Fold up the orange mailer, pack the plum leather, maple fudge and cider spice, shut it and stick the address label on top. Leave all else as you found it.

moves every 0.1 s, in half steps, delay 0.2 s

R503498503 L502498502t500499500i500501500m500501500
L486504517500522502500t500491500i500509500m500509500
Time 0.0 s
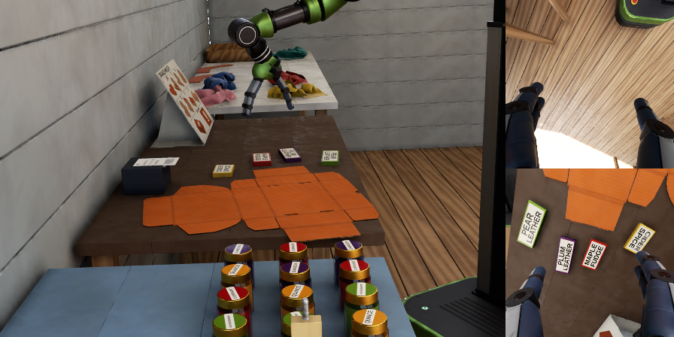C516 R504595745500600500412500453126t500425646i512574647m488574647e567510762 L646595561500600500588500547126t500575645i512426647m488426647e661518631

L463514539501558506500t500488500i500512500m500512500
L440516569502590511500t500489500i500511500m500511500
L425508594506612511500t500489500i500511500m500511500
L418496613506620511500t500489500i500511500m500511500
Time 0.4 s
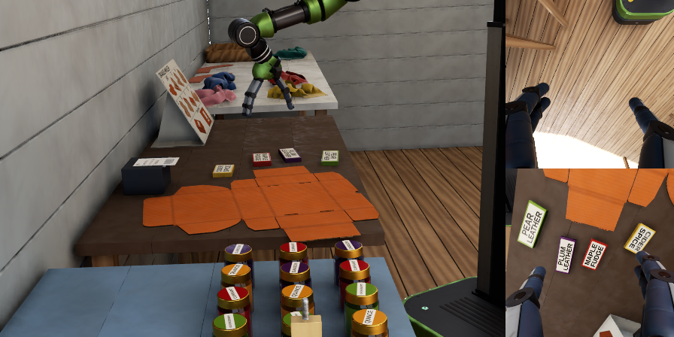C516 R505595745500600500412500453126t500425646i512574647m488574647e567510762 L643596563498600500594501533112t500566646i512436647m488436647e661519633

L416486623508624510500t500489500i500511500m500511500
L418482626508624512500t500489500i500511500m500511500
L420478626508624512500t500489500i500511500m500511500
L437482603506602511500t500489500i500511500m500511500
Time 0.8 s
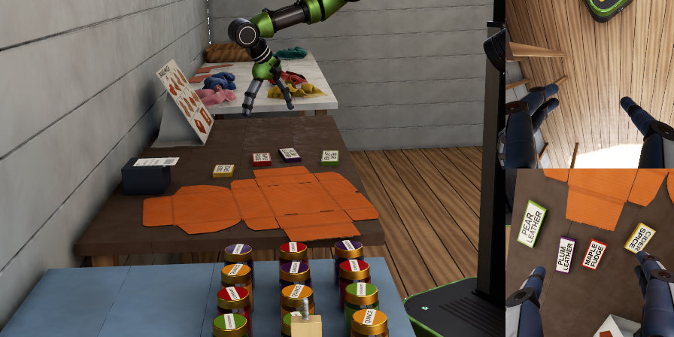C516 R504595745500600500412500453126t500425646i512574647m488574647e567510762 L630596579494600506596507472087t500553646i512448647m488448647e662529651

L461486567503566507500t500498500i500502500m500502500
Lt500489498i500509499m500509499
Lt500498500i500501500m500501500
Lt500488498i500509499m500509499
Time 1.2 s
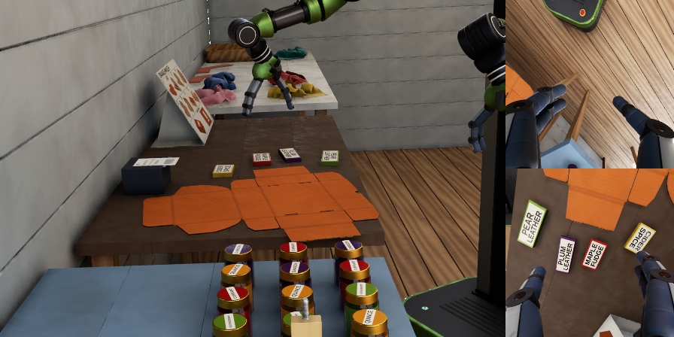C516 R505595745500600500412500453126t500425646i512574647m488574647e567509762 L620594594494599512570513430068t500543646i512458647m488458647e666535666

Lt500501500i500501500m500501500
Lt500501500
hold
hold
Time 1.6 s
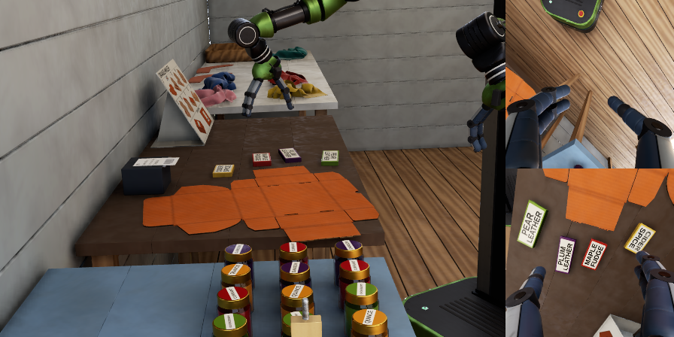C516 R504595745500600500412500453126t500425646i512574647m488574647e566509762 L620594594494599512568513428055t500536645i512464646m488464646e667535667

L503498503
hold
hold
L502498502
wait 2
B501500499
B505503496
B514508489
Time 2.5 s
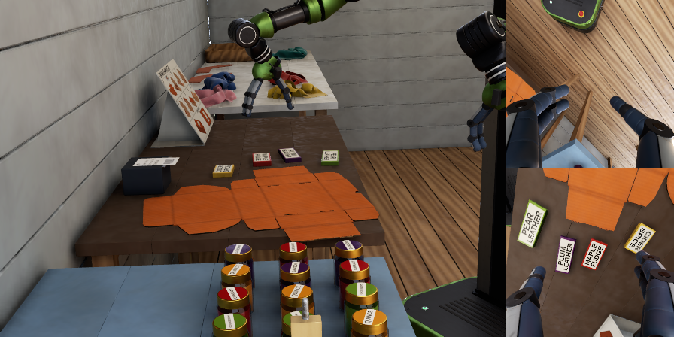C516 R504595745500600500412500453126t500425646i512574647m488574647e567509762 L620593595494599512568513428059t500539645i512463646m488463646e667535667

B524515481
B533520474
B541524468
B547527463
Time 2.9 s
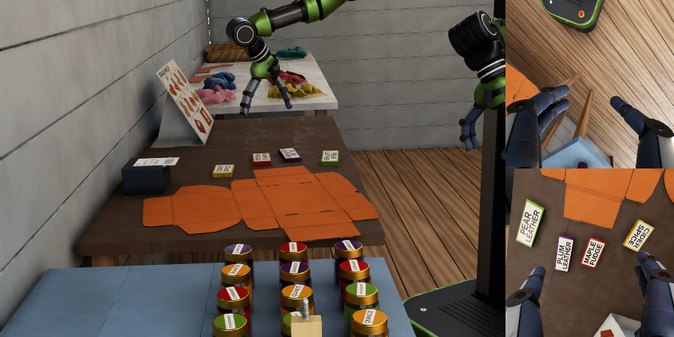C516 R502595746500600500410500456126t500425646i512574647m488574647e564509760 L613593593494599512566513426059t500539645i512463646m488463646e662535662

B552529459
B554530457
B555531457
B554530458
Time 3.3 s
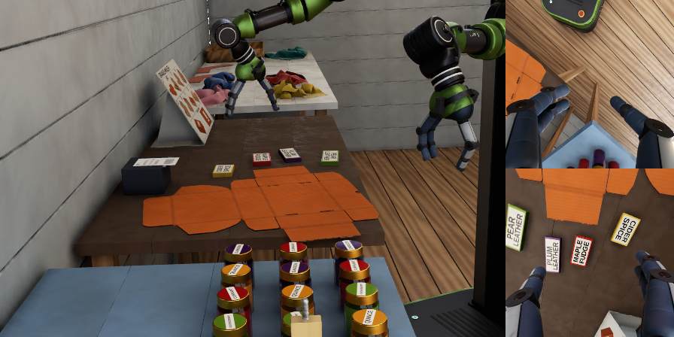C516 R491595744500600500406500465126t500425646i512574647m488574647e554509753 L586594580496599513558513420059t500539645i512463646m488463646e642535646

B551529460
B545526464
B538522469
R506496504 B531518475
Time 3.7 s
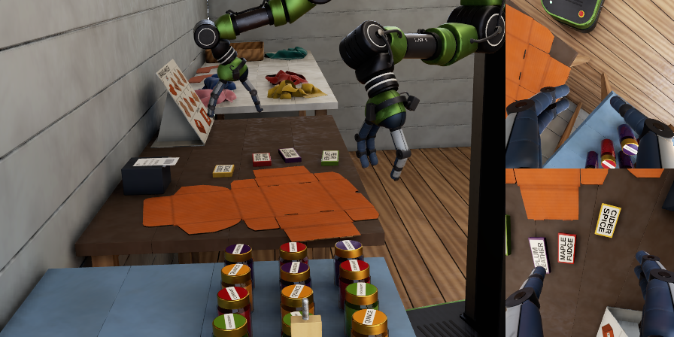C516 R478595746500600500403500477126t500425646i512574647m488574647e542509747 L552594571497599514548513413059t500539645i512463646m488463646e616535630

B522513482
B512507490
hold
hold
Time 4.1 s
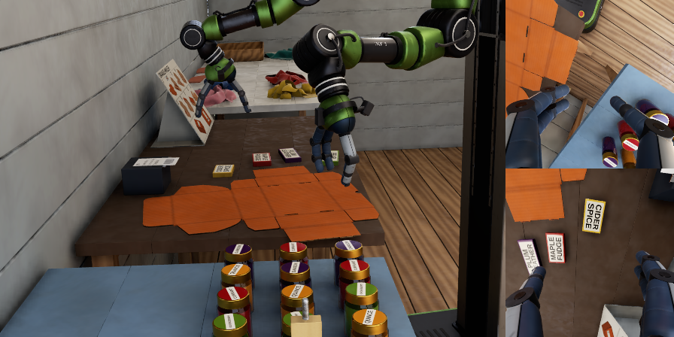C516 R470595747500600500401500484126t500425646i512574647m488574647e535510744 L531594568499599514541513410059t500539645i512463646m488463646e600535621

hold
hold
hold
hold
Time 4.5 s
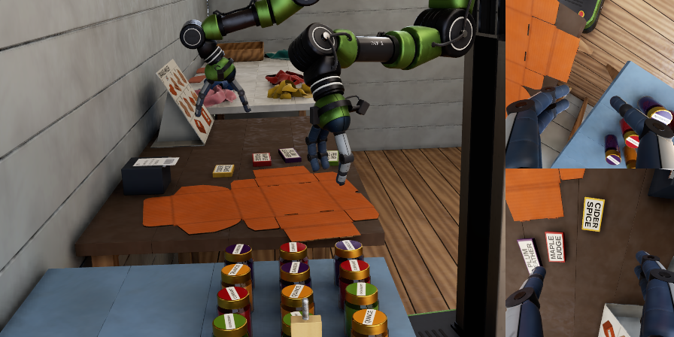C516 R470595748500600500401500484126t500425646i512574647m488574647e535510744 L531593568498599514541513410059t500539645i512463646m488463646e599535621

hold
hold
hold
L504498502
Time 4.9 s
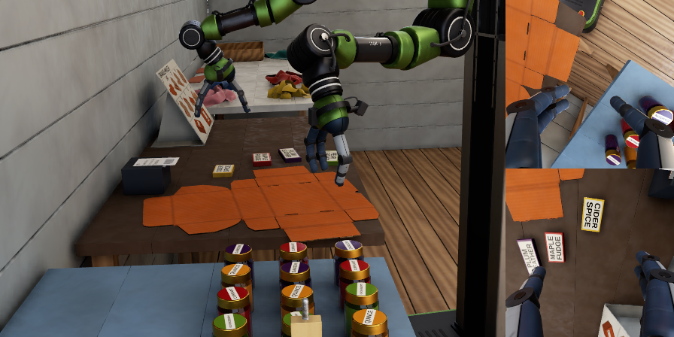C516 R470595748500600500401500484126t500425646i512574647m488574647e534509744 L530594568499599514541513410059t500539645i512463646m488463646e598535621

R504506502e492502499 L502508500e496508498
R502524500e492518499 L500524500e496524498
R502544500e492534499 L500544500e496542498
R502560500e488542499 L500562500e496552498
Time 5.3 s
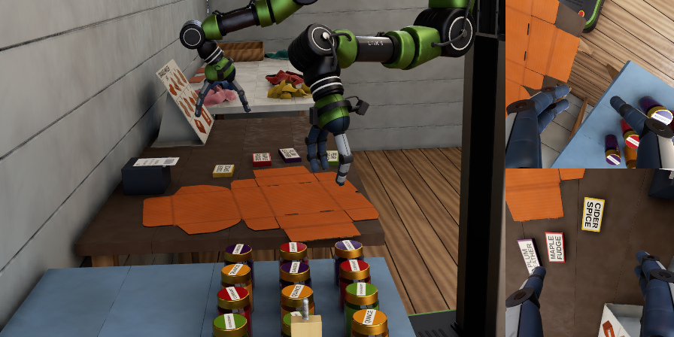C516 R470595748500600500401500484126t500425646i512574647m488574647e534510744 L530594568498599514541513410059t500539645i512463646m488463646e598535621

R502566500e488544499 L502566500e496556498
R502564500e490546499 L502564502e496558498
R504560500e492550499 L502562502e498558498
R504556500e494552501 L502558502e498558498
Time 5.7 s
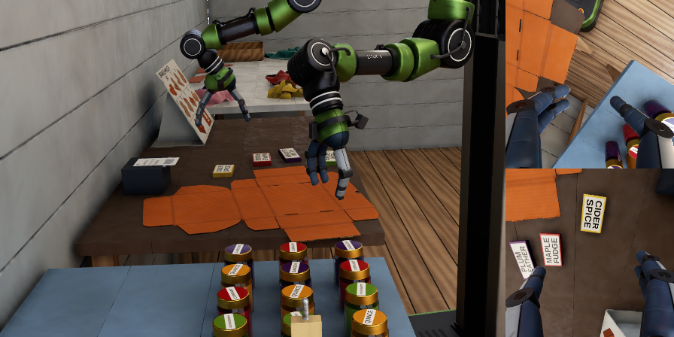C516 R470603748500600500401500484126t500425646i512574647m488574647e533515744 L530602568498599514541513410059t500539645i512463646m488463646e598542621

R504546502e502560500 L502548500e498558498
R504530502e504550500 L502532500e498546498
hold
hold
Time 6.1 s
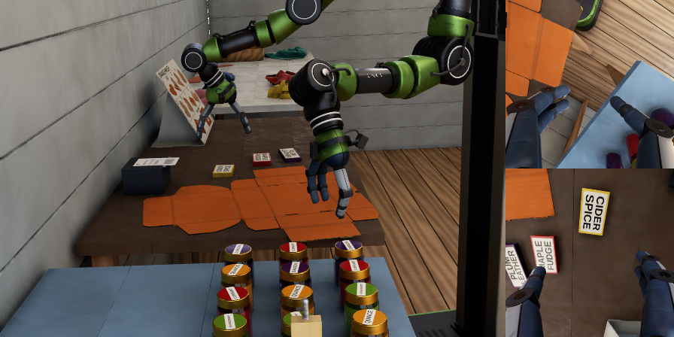C516 R470612748500600500401500484126t500425646i512574647m488574647e533524744 L530611568498599514541513410059t500539645i512463646m488463646e598551621

hold
hold
E501500
E515504
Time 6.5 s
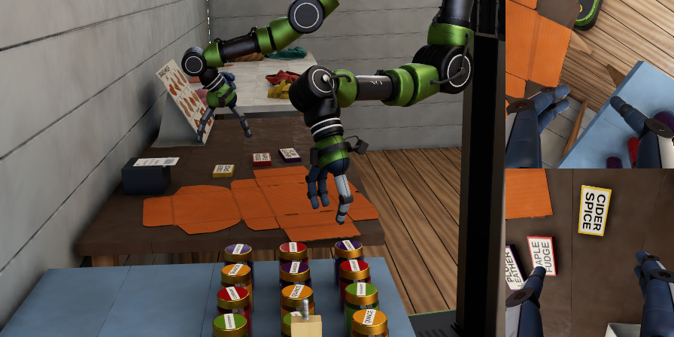C516 R470614748500600500401500484126t500425646i512574647m488574647e534529744 L530613568498599514541513410059t500539645i512463646m488463646e598554621

E538509
R502498500 E557514
E559514
hold
hold
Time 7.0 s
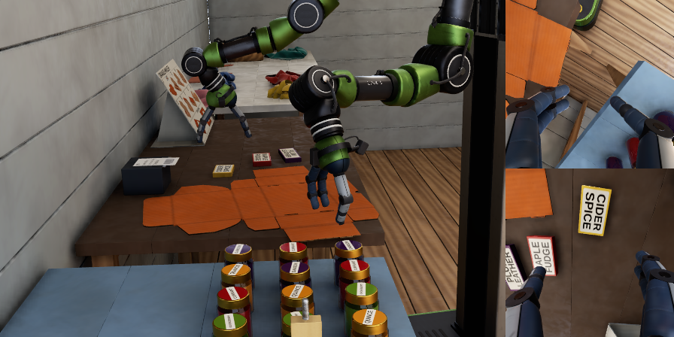C516 R470614748500600500401500484126t500425646i512574647m488574647e534529744 L530613568498599514541513410059t500539645i512463646m488463646e598554621

hold
hold
hold
hold
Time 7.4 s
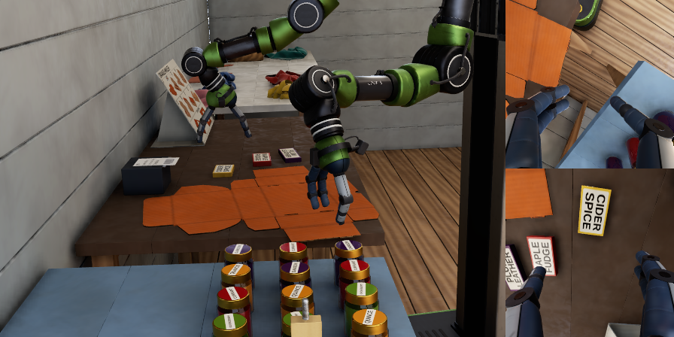C516 R470614748500600500401500484126t500425646i512574647m488574647e534529744 L530613568498599514541513410059t500539645i512463646m488463646e598554621

hold
R500520482490468511500t500506500i500494500m500494500 L485512540502536500500
R499538464483434520500t500512500i500488500m500488500 L467528580504572501500
R505544446477402523500i500489500m500489500 L452540617506604501500
R514536437475388521500t500511499i500490499m500490499 L444544632506618503500
R529518435478380515500t500511500i500489500m500489500 L443544636506624503500
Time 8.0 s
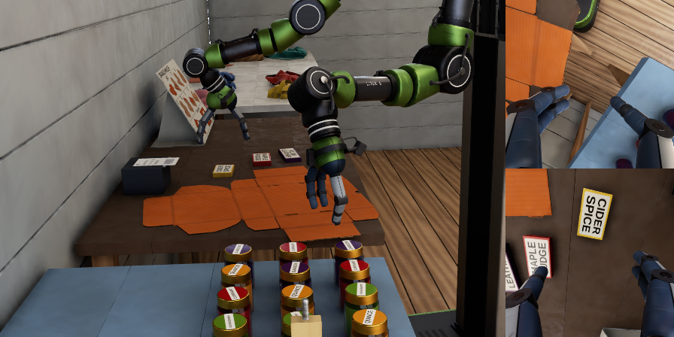C516 R469617746497600496404496473120t500431646i512568647m488568647e536531743 L528614572500599515529514405059t500539645i512463646m488463646e599555622

R539506435481378510500t500511500i500489500m500489500 L441546637505624505500
R545496437487376508500t500512500i500488500m500488500 L439546639507626505500
R546490440491374507500t500511500i500489500m500489500 L442544633507618507500
R548488442495374507500t500511500i500489500m500489500 L456532599505588507500
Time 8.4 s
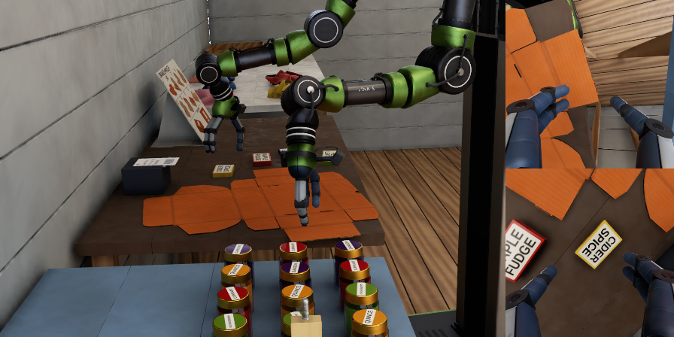C516 R472621736495598480436482425092t500445646i512554647m488554647e548540739 L519621592510598514468517407059t500539645i512463646m488463646e601556627

R548490444497374508500t500502500i500498500m500498500 L476518559503552506500
R552500444499374508500t500511499i500492499m500492499
R554510443499374510500t500501500i500499500m500499500 L499502510
R561520438501374510500t500511498i500492499m500492499
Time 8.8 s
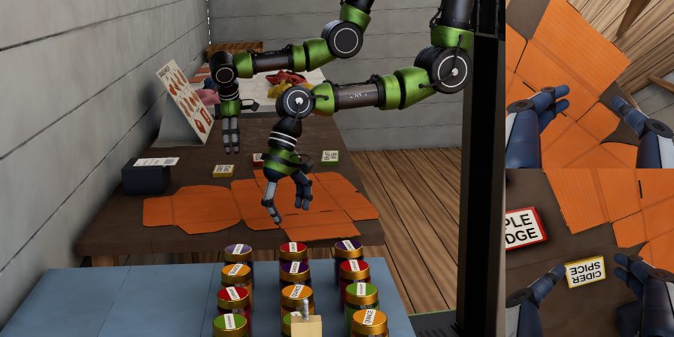C516 R478620728505597476488477404070t500456646i512543647m488543647e560547736 L512627607514598511427518434059t500539645i512463646m488463646e601556630

R564526430501374510500t500500501i500498500m500498500
R565534424503374510500t500508499i500494500m500494500
R558538425502382512500t500497501i500501501m500501501 L502498500500500500500
R544530443503412510500m500501500
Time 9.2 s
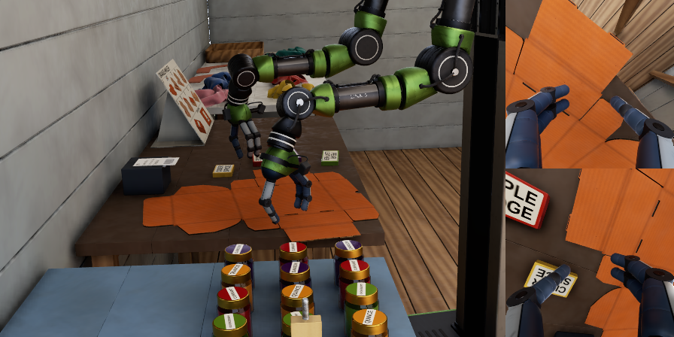C516 R488622718516597483558477422057t500464645i512537646m488537646e573553735 L511627609513599511423517438059t500539645i512463646m488463646e601556630

R527518467i500502500m500502500
R512508485499478504500t500498500
hold
L500500500
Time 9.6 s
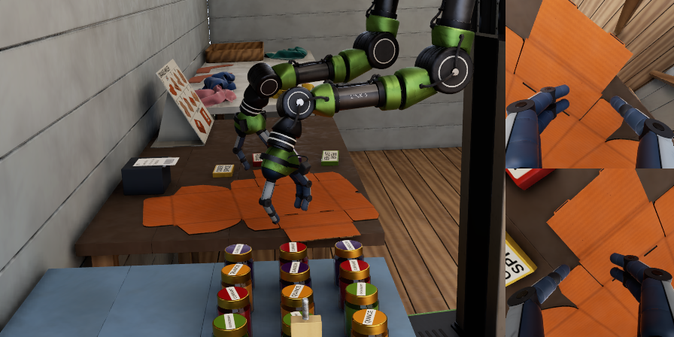C516 R496627708517598494590482461059t500462646i512538647m488537647e582555735 L511627609513599511423517438059t500539645i512463646m488463646e601556630

hold
hold
hold
hold
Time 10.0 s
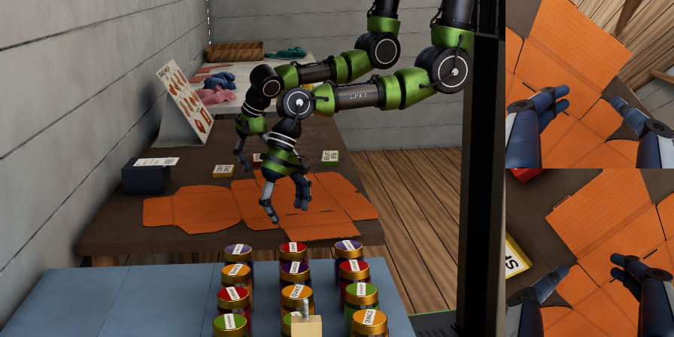C516 R496627708516598494592483464060t500461646i512538647m488538647e583555735 L511627609514598511423517438059t500539645i512463646m488463646e601556630

hold
hold
R502498500
R504496501
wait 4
R506514501 L505514509
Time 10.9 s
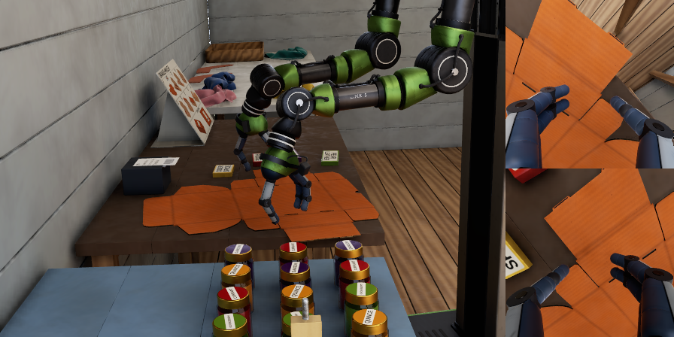C516 R496627708516598494592483464060t500461646i512538647m488538647e583555735 L511627609514598511423517438059t500539645i512463646m488463646e601556630

R510528499 L506528517500502500500
R512538500 L508536517
R510536499 L504534513
R506524501 L503524506
hold
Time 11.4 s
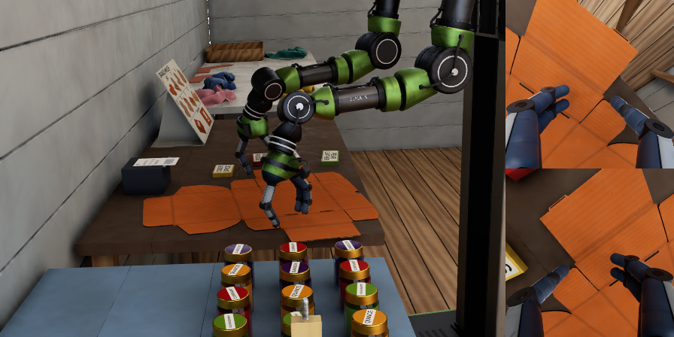C516 R497630708516598494592482464060t500461646i512538647m488538647e584556735 L511631611514598511423517439059t500539645i512463646m488463646e601556630

R502508500
hold
Lt500502501
Rt500498500
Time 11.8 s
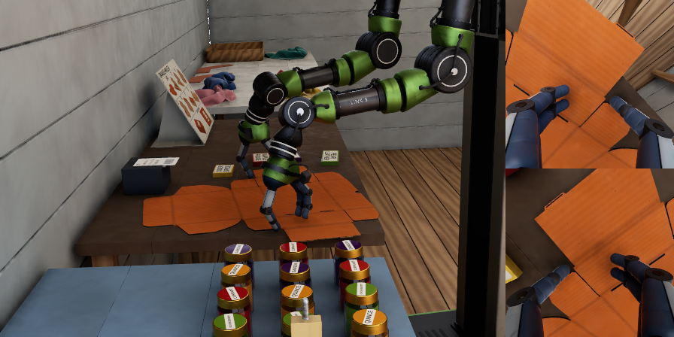C516 R498633708515599494592483464059t500462645i512538647m488538647e583555735 L511633611513599510423517439058t500538645i512463646m488463646e601556630

hold
Rt500497501 B495505497
Lt500503501 B485513491
Rt500497501 B474522484
Lt500502501 B465530478
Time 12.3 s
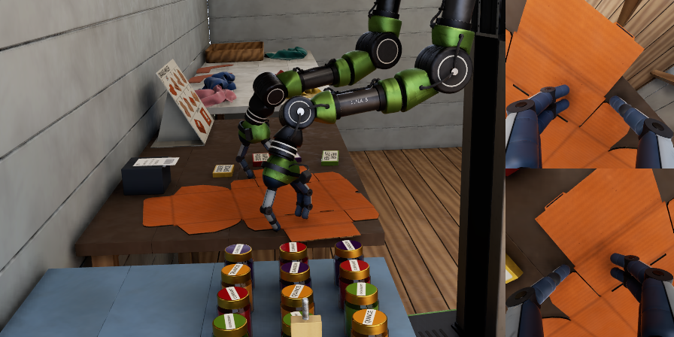C516 R497633708515599494592484463059t500462645i512538647m488538647e584555735 L511633611513599510422516439058t500538645i512463646m488463646e601556630

Rt500502501 B458538474
Rt500504501 L514508495 B453543471
Rt500504501 Lt500498500 B452544469
R504508498t500504501 Lt500497500 B452543469
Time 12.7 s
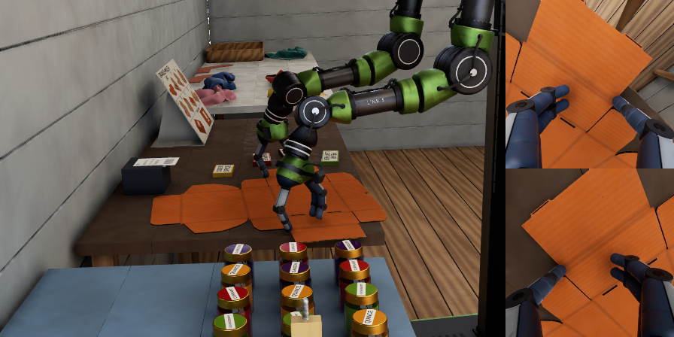C516 R513633706514599493590485459064t500457645i512538647m488538647e602556728 L521633609513599509419515444062t500542646i512463646m488463646e613556622

Rt500504500 B455541471
Rt500504500 Lt500497500 B461536474
B469529479
Rt500503500 Lt500497500 B477520486
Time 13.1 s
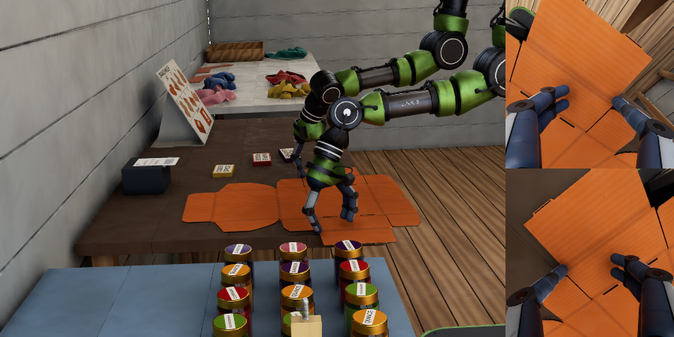C516 R537632701513599492586485451061t500459646i512538647m488538647e627555715 L537633604513599508414516451061t500541646i512463646m488463646e628556609

B487511493
hold
Rt500501500
hold
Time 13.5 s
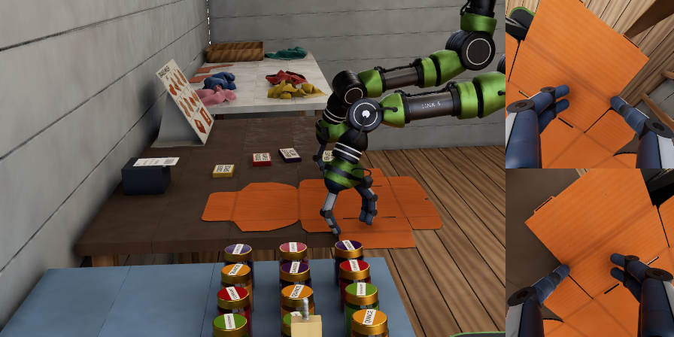C516 R550633697513599492583484447059t500462646i512538647m488538647e639556708 L545633600514599508412516455059t500539645i512463646m488463646e636556602

Rt500497500 Lt500499501
Rt500494501
Rt500493501
Rt500493501
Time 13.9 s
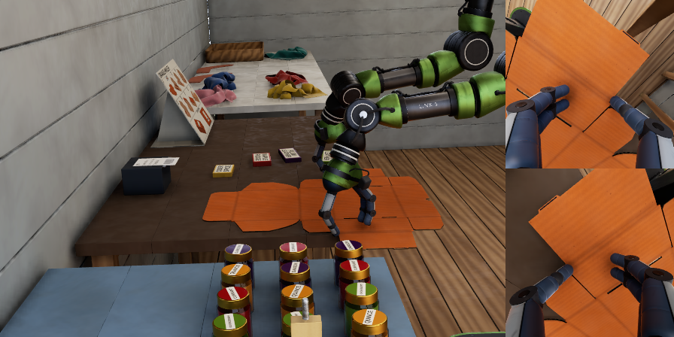C516 R549633698514599491583484447054t500467645i512538647m488538647e639555708 L544634601515599507412517455059t500539645i512463646m488463646e636556602

Rt500493501
Rt500493501
Rt500492501
Lt500500499
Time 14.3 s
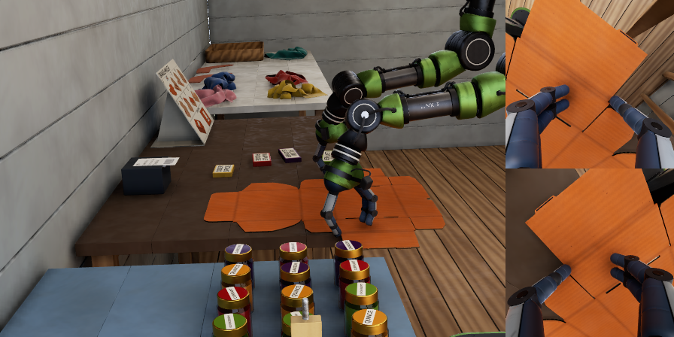C516 R549633697514599491583484447057t500464645i512538647m488538647e639556708 L545634600515599508412517455059t500538646i512463646m488463646e636556602

Rt500491501
hold
R500500502500500500500t500491501
R498494502494506498500t500491501 L501486514498500504500
R494488504484516495500t500491501 L500466532495500510500
R490480507475526491500 L508460564493500514500t500501500
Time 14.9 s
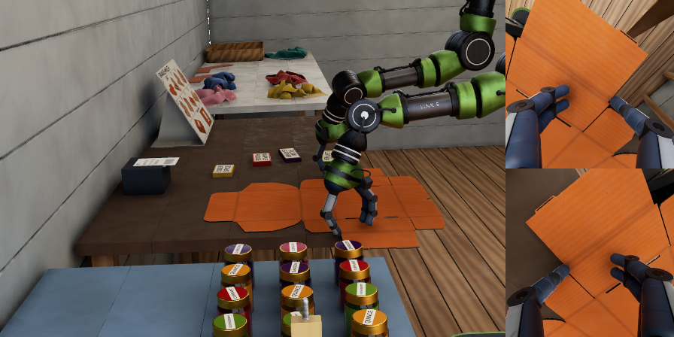C516 R549633697514599491583484447060t500461646i512538647m488538647e639556708 L545634600515599508412517455059t500539645i512463646m488463646e636556602

R486476509469532490500t500496500 L520468599495500516500t500498500
R486474509469534490500t500503499 L539488618495500512500
R486474509467534490500t500506499 L552502627495498510500
R484476507467534490500t500506499 L558508631497498510500
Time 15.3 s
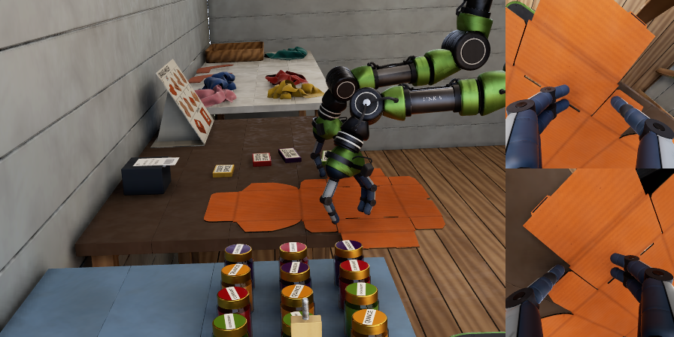C516 R548630698516596478575474439067t500454646i512538647m488538647e637555709 L546629610509600504412510454060t500539645i512463646m488463646e640557603

R482478507467534490500t500504500 L562512631496498508500
R482480507467536490500 L562512629498500508500
R482482509467536490500 L564514628498500506500
R482486509469534490500 L554514603
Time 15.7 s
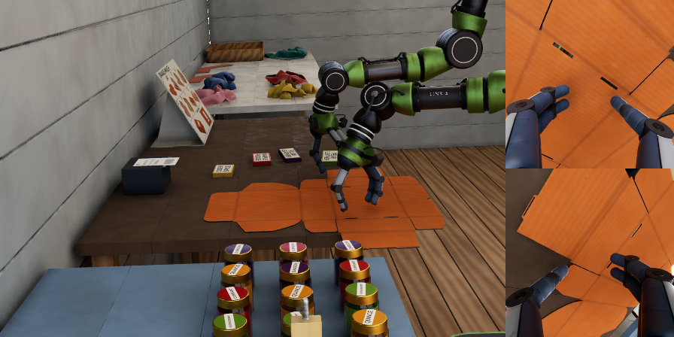C516 R545627698515590459562459433061t500460645i512538647m488538647e633554711 L553630630504600502412504453059t500539645i512463646m488463646e645557605

R483488511469534490500 L536516568
R481490511469534490500 L520518533500500500500
R481492509467534490500 L509520512
R481494509467534490500 L504514502500500508500
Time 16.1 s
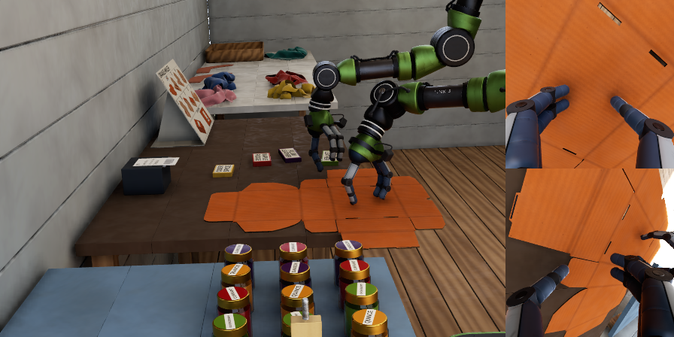C516 R542624699511581443546445431060t500461646i512538647m488538647e629553713 L561633645501600500412501453059t500539645i512463646m488463646e646557606

R479494509467536490500 L506510500501500518500
R479496509467536490500 L508510500502500530500
R477498509469536490500 L510510499502500538500
R475500511469534490500 L510510499502500542500i500499501m500499501
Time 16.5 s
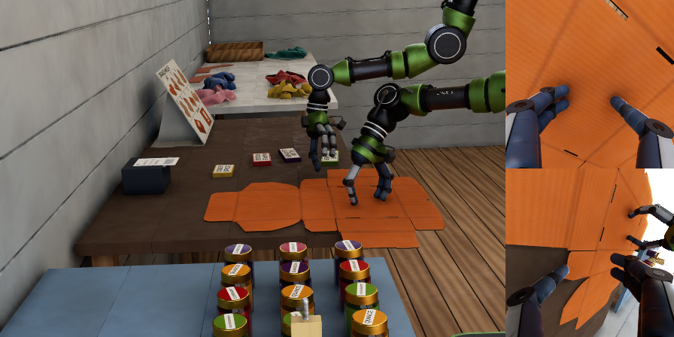C516 R539623700504570428530431434060t500461646i512538647m488538647e625551716 L561634646496600500412497453059t500539645i512463646m488463646e647557606

R477502509469534490500 L510510499503500544500
R477502485473528492500 L508510500502500536500
R485502447
R494486430 L500512500500500504500i500498501m500498501
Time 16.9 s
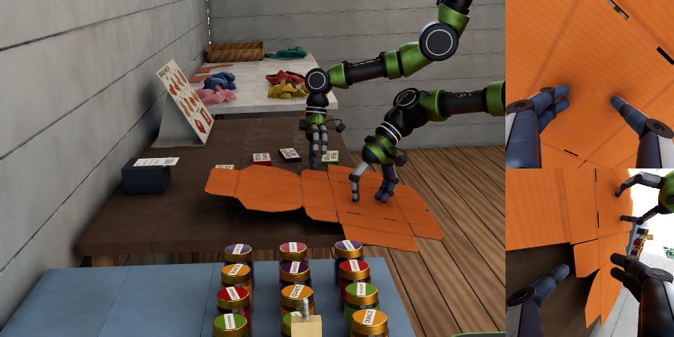C516 R535623701493557418515419443060t500461646i512538647m488538647e621549719 L562633646476597501414479453059t500539645i512463646m488463646e654558602

R504464436 L496512498499500486500t500500501
R507446444 L492512498498500472500i500497502
R504442440 L490512499498500462500
R493456422 L490512501498500458500
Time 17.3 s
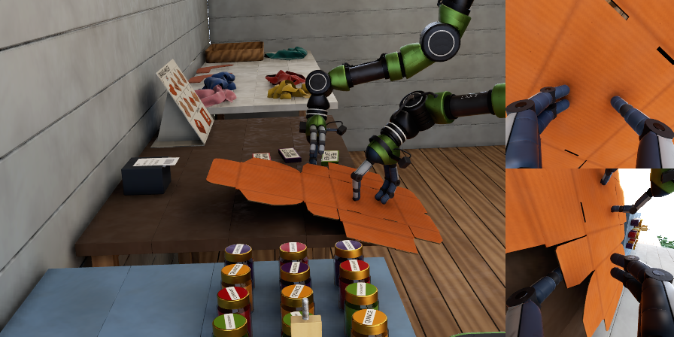C516 R534620692490553416510416446060t500460646i512538647m488538647e622550718 L562633646474596501415477453059t500539645i512463646m488463646e656558600

R486480399t500502500 L492514500500500458500m500497501
R483510385 L494514500500500466500i500497501
R485536381 Lm500497501
R490554396
